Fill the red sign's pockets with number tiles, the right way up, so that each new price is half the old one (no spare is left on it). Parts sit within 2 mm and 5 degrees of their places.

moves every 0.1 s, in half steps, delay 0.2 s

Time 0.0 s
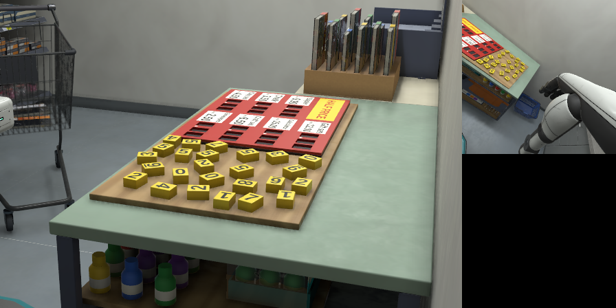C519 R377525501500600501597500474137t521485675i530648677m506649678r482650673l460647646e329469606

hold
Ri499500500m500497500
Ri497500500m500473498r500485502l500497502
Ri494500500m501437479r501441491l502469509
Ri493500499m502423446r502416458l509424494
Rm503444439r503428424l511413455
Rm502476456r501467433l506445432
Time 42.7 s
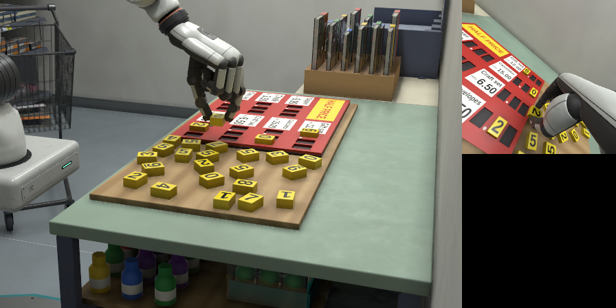C519 R495595590503600498598496482011t521544676i522589678m510563592r486560582l469559574e363496608

R511504619506452500500
R511504619506448500500
R511504619504446500500
R511504619504442498500
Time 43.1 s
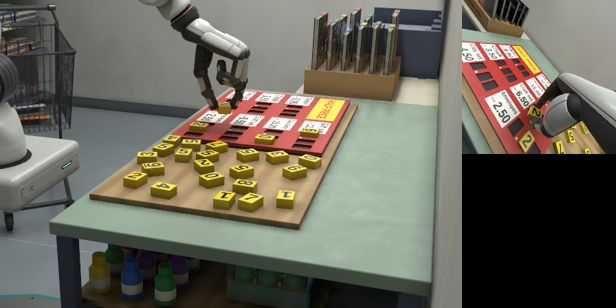C519 R497596616503600499598497518011t522544676i522589678m510563592r486560582l469559574e366496608

R509504619506436500500
R509504619506430500500
R511506619506428500500
R512506617506428500500
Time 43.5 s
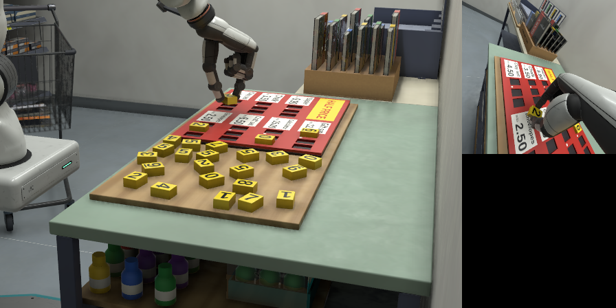C519 R500597641503600500581498559011t522544676i522589678m510563592r486560582l469559574e376497608

R511506603504436500500
R508506587504446500500
R504506558506462500500
R502506532506478500500
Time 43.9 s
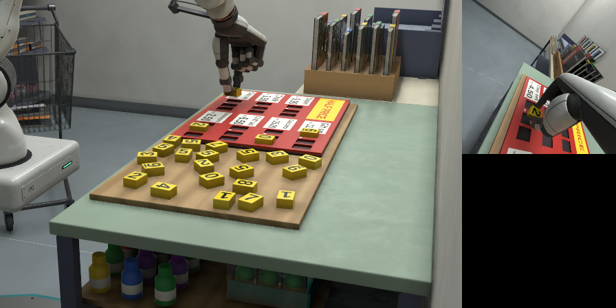C519 R502598665502600501542498591011t522544676i522589678m510563592r486560582l469559574e394500613

R499504514
hold
hold
hold
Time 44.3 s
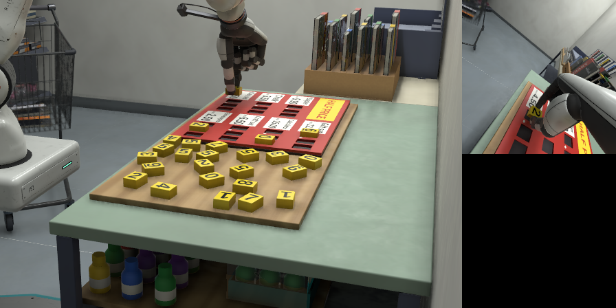C519 R503600672502600503528497596011t522544676i522589678m510563592r486560582l469559574e402504615

hold
hold
R498496498
R498496496
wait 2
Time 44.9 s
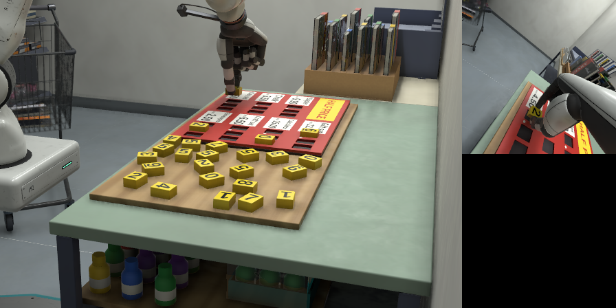C519 R503600671501600504529496596011t522544676i522589678m510563592r486560582l469559574e402504615

hold
R498504500
R500512500
R500516500
R498514498
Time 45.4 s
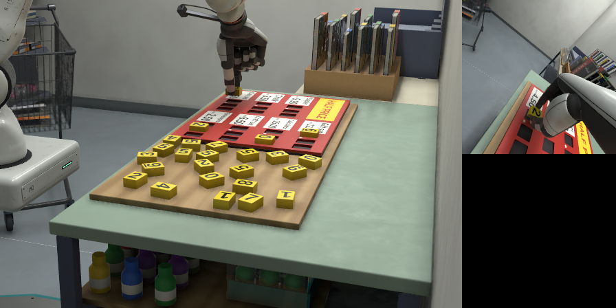C519 R503601671501600504529496596011t522544676i522589678m510563592r486560582l469559574e402504615

R496512498
R498508498t501504499i500495498r500500499
R498504500t500501500i500498500
R498502500t500499500i500501500r500500501
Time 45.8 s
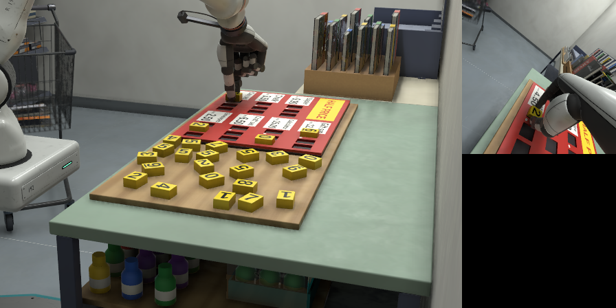C519 R503604671501600504529496596011t522544676i522589678m510563592r486560582l469559574e403504615

Rt500499500i500502500r500500501
Rt500498500i500502500
Rt500498500i500503500
Rt500495500i500505500m500500502r500500501l500499502
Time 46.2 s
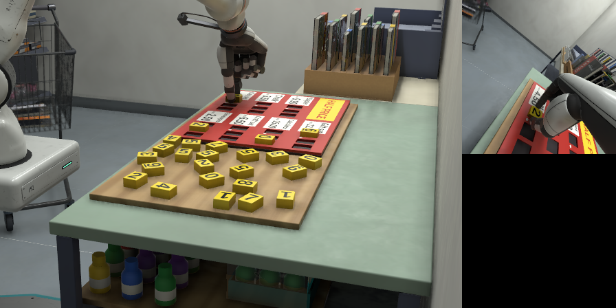C519 R503605671501600504529496596013t522543676i522591678m510563592r486560582l469559574e403504616

Rt500496500m499501505r499500504l501498505
Rm499500506r499500505l500499505
R498496498m500500506r500500505l500501504
R498492498i499499500m500501505l500500504
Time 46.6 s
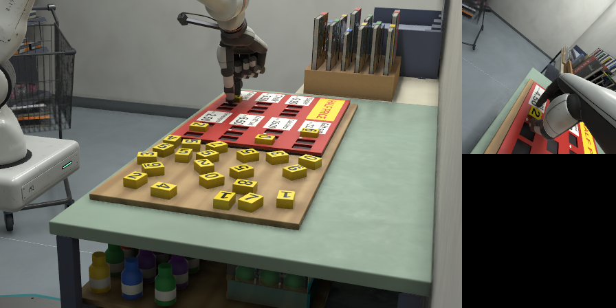C519 R503605671501600504529496596020t521539677i522596678m509563594r486559584l469558576e403504616

R498486498m500500503r500500503
R498478498m500500503r500500503
R496472496i500498499m500499505r500498504l501498503
R493468481m500500503r500499502l501499501
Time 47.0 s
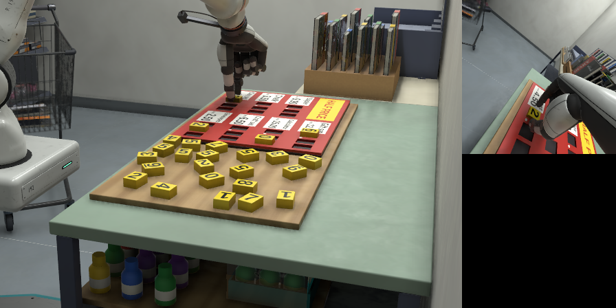C519 R503603671501600504529496596021t521538676i521596678m509563601r486559590l469557582e403504615

R489468463498498500500i500499500m499500503r500499502l501499501
R481474432500494502500r500499501l501500501
R477482404500492502500
R474490388500490502500m500500501
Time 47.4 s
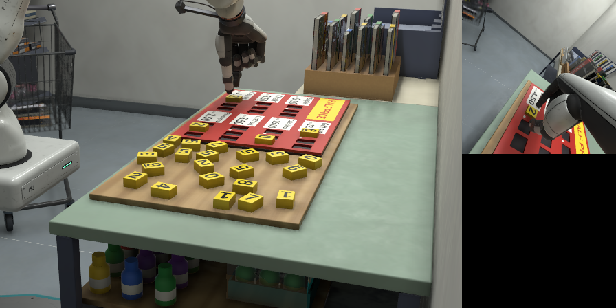C519 R502597666502600503528496596020t521538676i521596678m509562604r486558593l470556584e400503614

R471494382498490502500
R469498379498490502500
R471498378498488502500
R471502378498488502500
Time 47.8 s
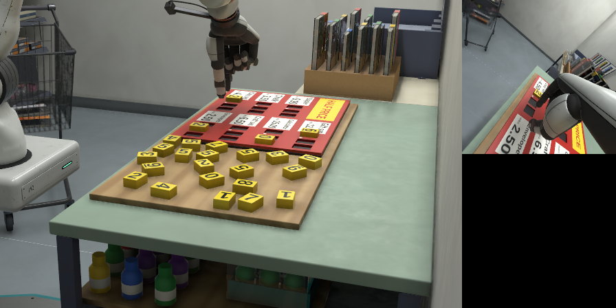C519 R496595642502600504521496598020t521538676i521596678m509562605r486557594l470556585e395501608

R471506380498490504500
R469508379498490504500i500499500
R471510380498490504500
R471512378496490504500
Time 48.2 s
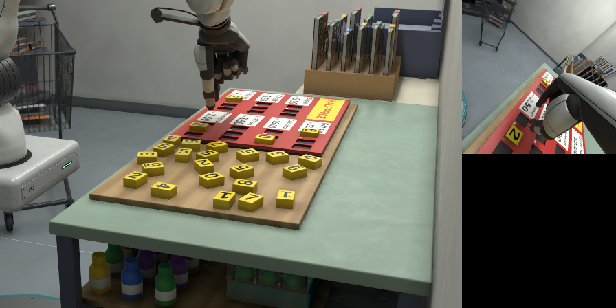C519 R490595617502600505513495599020t521538676i522596678m509562605r486557594l470556585e394500602

R471512382496490504500m499500500
R473512396498490502500
R478514414498492502500i500499500
R484514441
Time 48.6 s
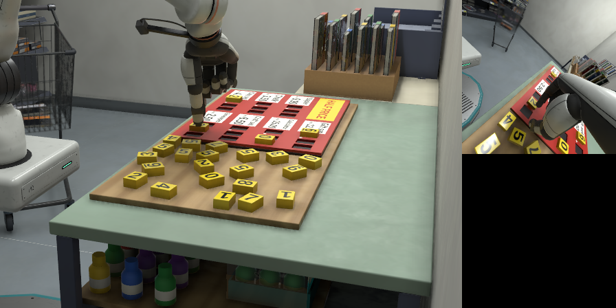C519 R484597591501600504506496600020t521538676i522595678m508562605r486557594l470556585e396502596

R491512463498496504500
R495506484i501500499
Rm499500500
R498500500
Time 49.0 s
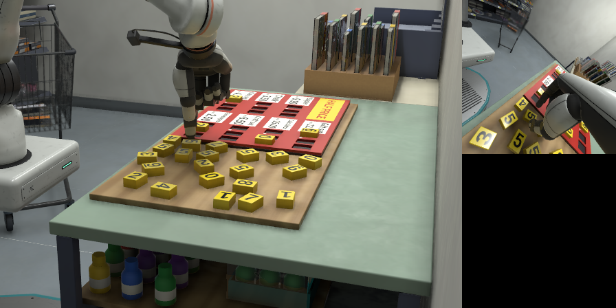C519 R481600580501600505503495600020t521538676i522595678m508562605r486557594l470556585e399504591

R498500500498500500500
Rm499500500
Ri500500501
R498506502m499500500
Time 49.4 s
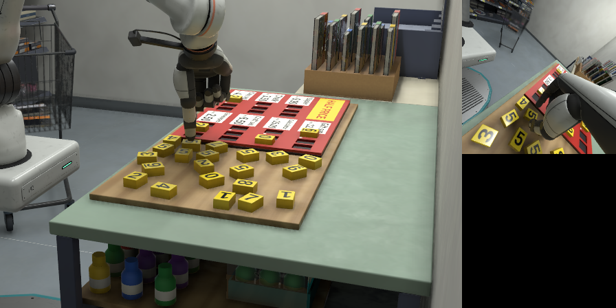C519 R481600580500600504502496600019t521538676i523594677m507562605r486557594l470556585e400504590

R496516502500502500500i501500500m499500500
R496522502i501500500
R498520500t500502500i500498500
R500518500t500503499i500498499m500500499r500500499l500500499
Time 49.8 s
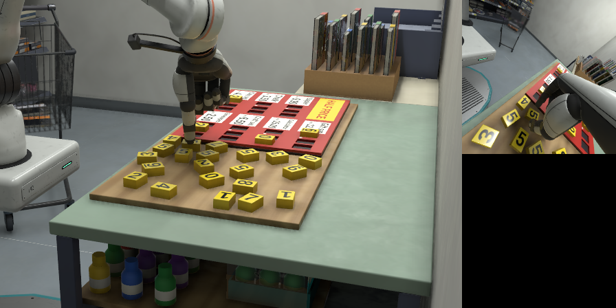C519 R481603580500600504503496600019t521538676i525594678m506562605r486557594l470556585e400504590

R498514500t500502500i499500500m499500500r499500500l500500499
R498508500t500504500i500497500r499500500l500499500
R498502500i500494501r500500501l500500501
R498500500t500503500i500497500
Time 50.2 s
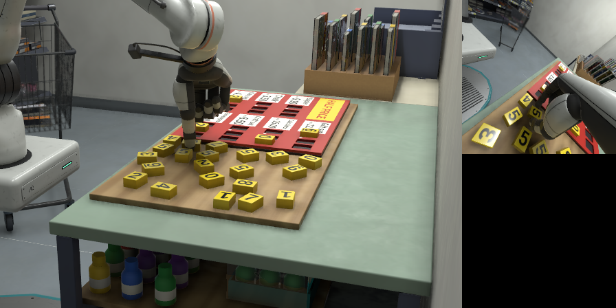C519 R481607580500600504503496600016t521540676i525593678m506562605r486557593l470556584e401505590

Rt500503500i501495499
Rt500499500i500498499
Rt500502500i499494499m501500499r500500498l501500498
Rt500505498i498493498m502500495r500500496l501500496
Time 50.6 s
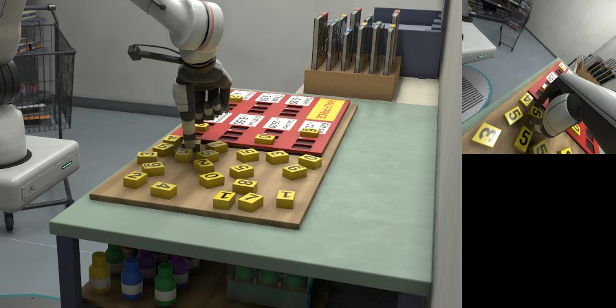C519 R481607580500600504503496600012t522543677i526590678m505562605r486557594l469555585e401505590

R498490502r500500496
R498482502t501506498m501500495r500500496l501501496
R498472500m501500496r500500496l501501496
R500466500m501500496r500500496
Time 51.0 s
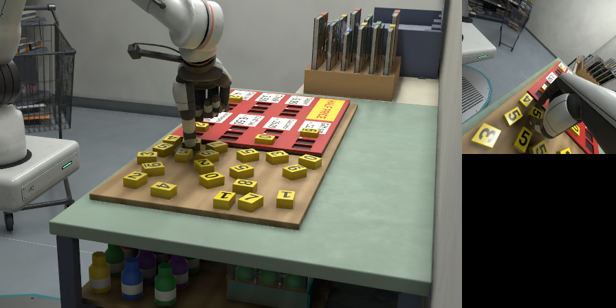C519 R481606580500600504503496600011t521542676i524588678m507562601r486557590l470556582e401505590

R510468507500504500500i500495499m501500496r500501496l500501497
R525476516500510500500t500506499m500500496r500501496l500501497
R546486529500520500500i499495499m501500496l500501497
R561494539500526500500m500501497r499501497
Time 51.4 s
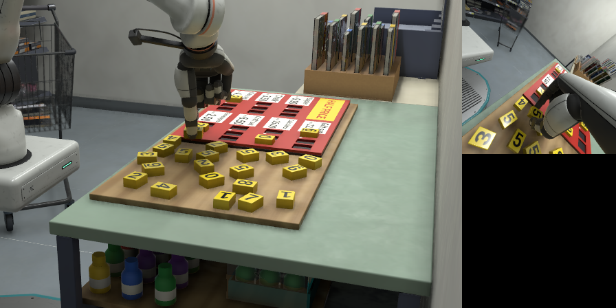C519 R483600581500600504506496600011t521543676i523588678m509562596r486557585l470557577e399504591

R563498541500528498500
R556502536500526498500m500501499r499502499l500501499
R538504525500520496500
R523504514500512496500
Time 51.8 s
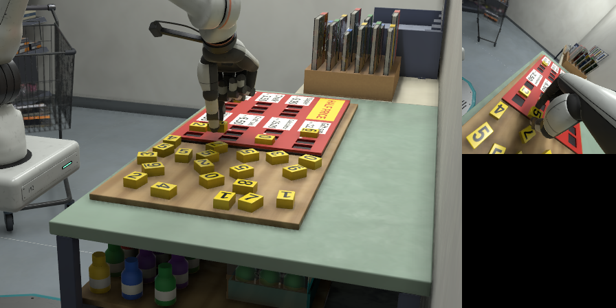C519 R496599589499600503524497597012t521543676i522588678m509563592r486558582l469558575e402505592

R508502507
hold
hold
R498498498
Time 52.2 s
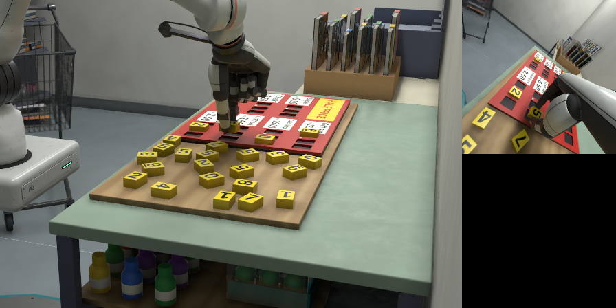C519 R500600592500600503531497595012t521543676i522588678m509563592r485559582l469559574e404505593

hold
R498504500500494498500t499506499i501494499r500501499
R496510502500488498500
R496514502
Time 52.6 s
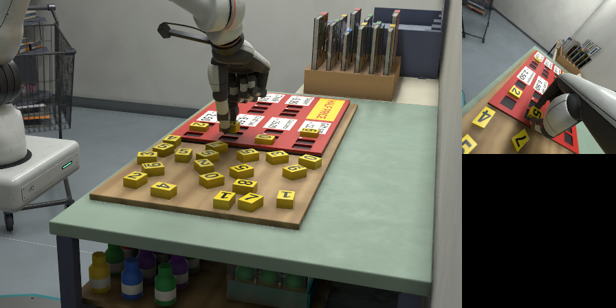C519 R500600591501600503530497595012t521543676i522588678m509563592r485559582l469559574e403505593

R496514502
R496512500
R498508500t500504499i500495499
R498504500t500501500i500498500
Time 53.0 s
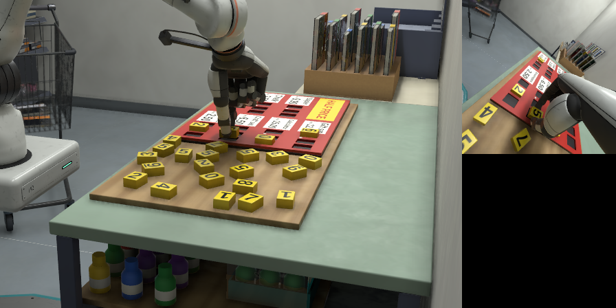C519 R500603592501600503526497597012t519543676i522588679m509563592r486560581l469559574e405506593

R498502500t500499500i500501500
Rt500498500i500501500
Rt500498500i500502500
Rt500497500i500502500
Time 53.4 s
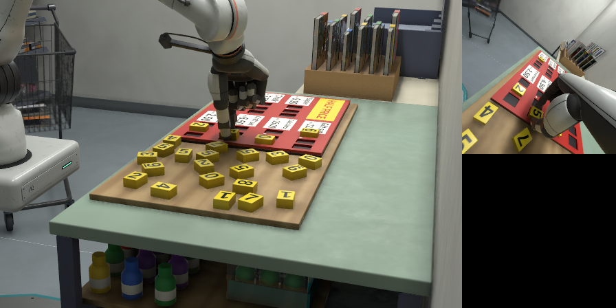C519 R500604592501600503526496597013t519542676i522590679m509563592r486560581l469559574e405506592

Rt501495500i500507499m500500502r500499502l500499502
Rt501497500i499505499m500501505r500500504l501498505
Rt502498500m500501506r500499506l500499505
Rm500501506r500499504l500500504
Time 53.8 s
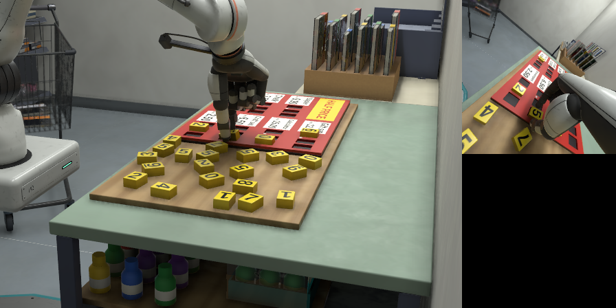C519 R500605592501600503526496597020t519538676i522594678m509563593r486559583l469558575e405506592

Rm500497507r500500503l500500504
Rm500498506r500500503
Rm499499505r500500503
Rm499500503r500500503l501500502
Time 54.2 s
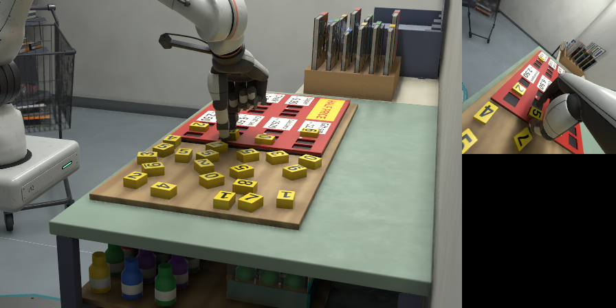C519 R500605592501600503526496597021t521537676i521596678m509562601r486559588l469557581e405506592

Rr500500503l501499501
R500498500500502500500r500499502l501499501
R502498498500504500500t500501500i500498500m500501501r500498502l501499501
R500498498500504500500t500507500i500493500
Rt500501500i500499500
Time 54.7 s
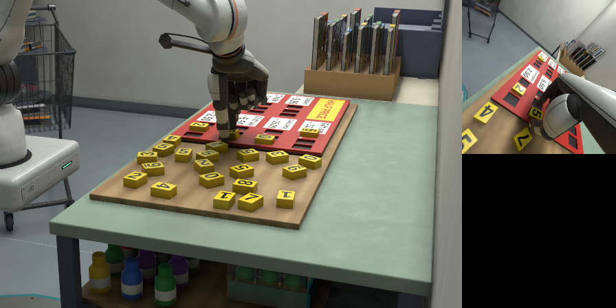C519 R500605592501600503526497596020t521537676i522596678m509561605r486558592l469556583e405506592

R498498500t500505499i500495499m500500498r500500498l500500499
Rt500502500i500496500m500500501r500500501l500500501
Ri500496500r500500501
Rt500502501i500497501m500500501
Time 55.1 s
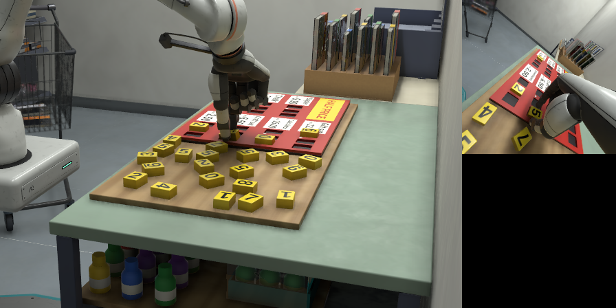C519 R501605591501600503528497596016t521541676i522593678m509562605r486557593l470556584e405506592

Rt500501500i500498499l501500500
Rt500504498i500495498m500500496r500501496l501500497
Rt501504498m500499495r500500496l501500496
Rt501507499i501494499m500500495r500500496
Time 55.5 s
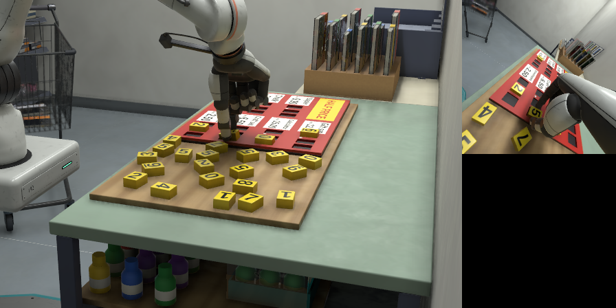C519 R501604591501600503528497596012t521543677i522590679m509562606r486557594l470556585e405506592

Rm500500495r500500496l501501496
Rm500500495r500500496
Rm500500496r500500496l501501497
Rm500500496r500501496l500501497
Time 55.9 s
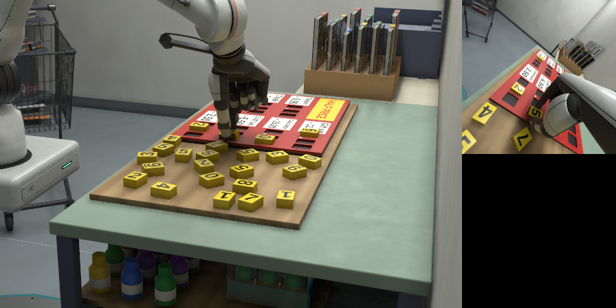C519 R501605591501600503528497596011t521544676i522589678m509562600r486557589l470556581e405506592

Rm500500496r500501496l500501497
hold
Rm500501497r499502498l500501498
R496500502
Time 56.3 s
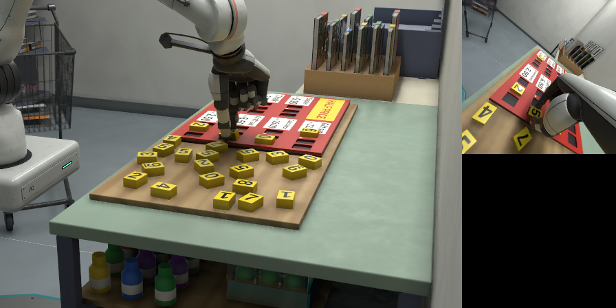C519 R501604591501600503528497596011t521544677i522589678m509562594r486558584l470558576e405506592

hold
Rr500501499
hold
hold
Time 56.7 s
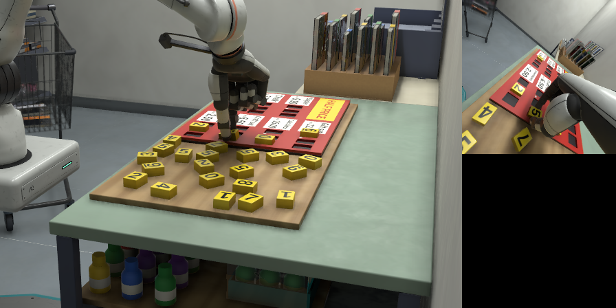C519 R501605592501600503528497596011t521544677i522589678m509563592r486559582l469559574e405506593

R498496500
R498492500
R498486500
R498484500
hold
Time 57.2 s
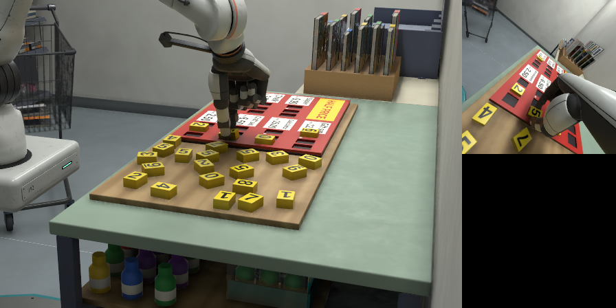C519 R501604592501600503528497596011t521544677i522589678m509563591r486560582l469559574e405506593

R498496500
hold
hold
R502498500501500510500
R504500498503502520500
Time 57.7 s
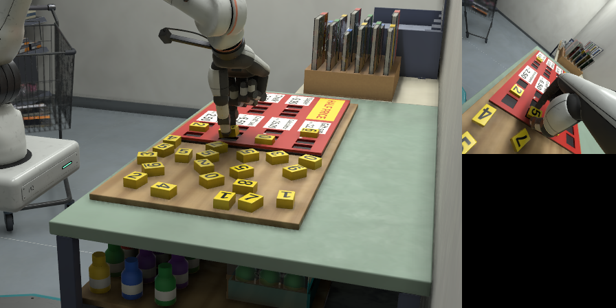C519 R501602592501600503528497596011t521544677i522589678m509563591r486560582l469559574e405506593

R506504498504502522500
R504504498503502518500
R500506500501500510500
R498508500t500504499i500496499
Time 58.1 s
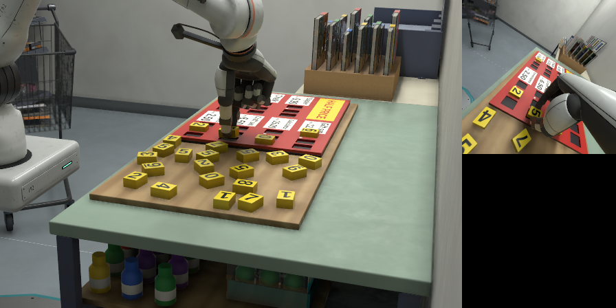C519 R501603592488599505529498596011t521544677i522589678m509563591r486560582l469559574e411509591

R498506500t500501500i500499500
R498504500t500499500i500501500
Rt500499500i500501500
Rt500498500i500502500
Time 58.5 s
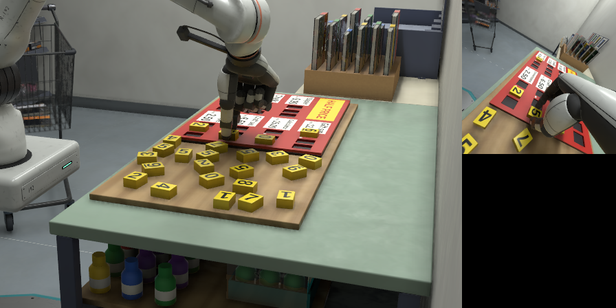C519 R501604592485599506529499596012t521543677i522589678m509563591r486560582l469559574e413511590

Rt500498500i500502500
Rt500495500i500505500m500500502r500499502l500499502
Rm500500503r500500505l500500504
Ri499503500m500496507r500499506l500500505
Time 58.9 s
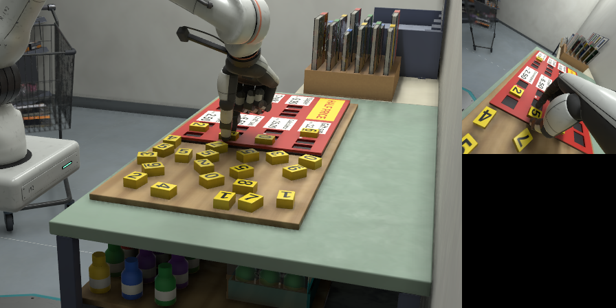C519 R501605592485599506529499596016t521541677i522592678m509563591r486560582l469559574e413511590

Rm500499509r500500505l500500504
R498492500t500495500i499506500r499501504l501497505
R498486500m499502505r500500503l501498504
R498478500m499500503r500500503l501498504
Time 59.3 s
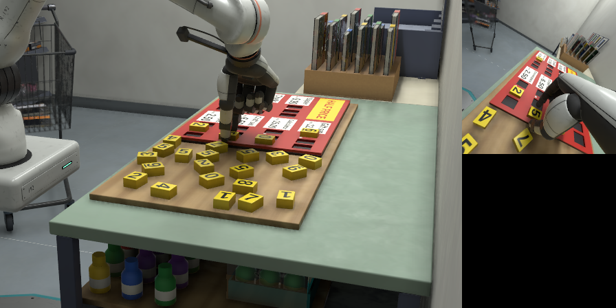C519 R501605592485599506529499596020t521537677i522596678m509560598r486559588l469558579e413511590

R496472498m500500503
R489470489500500498500r500499502
R478474476500496496500
R457484455498494494500r500499501
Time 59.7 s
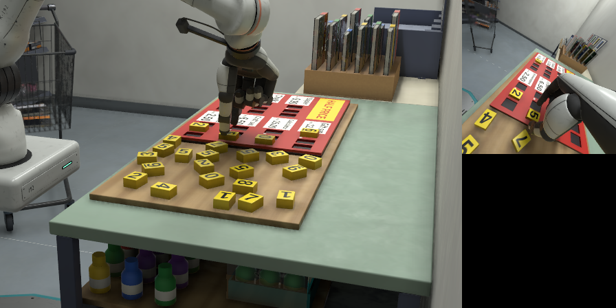C519 R501600591486599506529499596028t521533677i521602678m509561604r486559592l470555584e412511590

R443492436499492490500r500499501
R433498423499490488500
R432502421499488488500
R439508429499490492500
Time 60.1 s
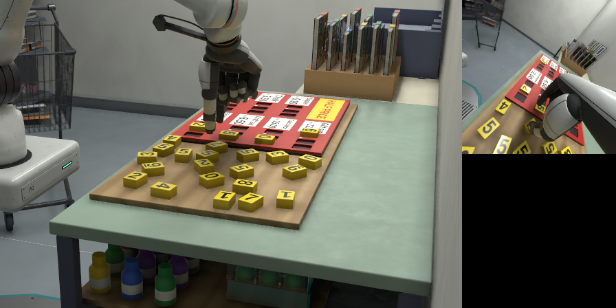C519 R492597580493600505524497597028t521532677i521602678m509562605r486558593l470555584e406507589

R450510442498492494500
R463512459498494496500
R478512474498496498500
R491508489
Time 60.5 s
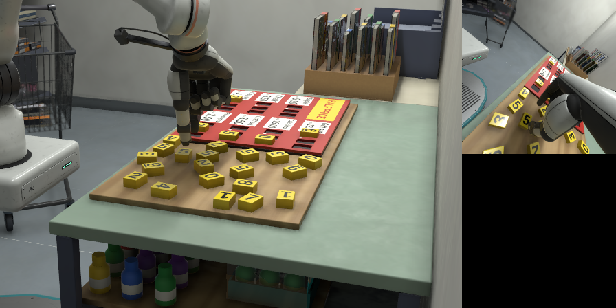C519 R480599566501600504518496598028t521532677i521602678m509562605r486557594l470555584e399505587

R496502498
hold
hold
R500508500
